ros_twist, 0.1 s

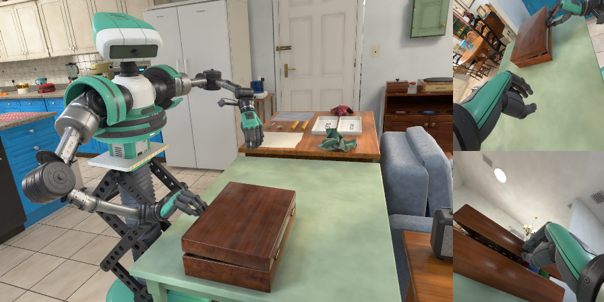R 405 -228 96, 96 -1 -29, 29 0 96, 1, tips 15 35 124, 21 51 126, 4 51 124, -12 51 121, -27 49 109. L 426 172 169, -1 0 -100, -50 87 0, 20, tips 15 -29 125, 21 -65 125, 4 -65 125, -13 -65 122, -27 -67 109. Base. Camera 810 -987 564, -37 87 -32, 93 36 -9

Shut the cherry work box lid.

right_twist: {linear: {x: -0.001, y: 0.000, z: -0.013}, angular: {x: 0.01, y: -0.05, z: 0.01}}
right_gripper: {position: 0.000}
right_thumb: {thumb_x: 0.000, thumb_y: 0.000, thumb_z: 0.000}
right_index: {index_x: 0.000, index_y: 0.000, index_z: 0.000}
right_middle: {middle_x: 0.000, middle_y: 0.000, middle_z: 0.000}
right_ring: {ring_x: 0.000, ring_y: 0.000, ring_z: 0.000}
right_little: {little_x: 0.000, little_y: 0.000, little_z: 0.000}
left_twist: {linear: {x: 0.000, y: 0.000, z: 0.000}, angular: {x: 0.00, y: 0.00, z: 0.00}}
left_gripper: {position: 0.021}
left_thumb: {thumb_x: 0.000, thumb_y: 0.000, thumb_z: 0.000}
left_index: {index_x: 0.000, index_y: 0.000, index_z: 0.000}
left_middle: {middle_x: 0.000, middle_y: 0.000, middle_z: 0.000}
left_ring: {ring_x: 0.000, ring_y: 0.000, ring_z: 0.000}
left_little: {little_x: 0.000, little_y: 0.000, little_z: 0.000}
cmd_vel: {linear: {x: 0.000, y: 0.000}, angular: {z: 0.00}}
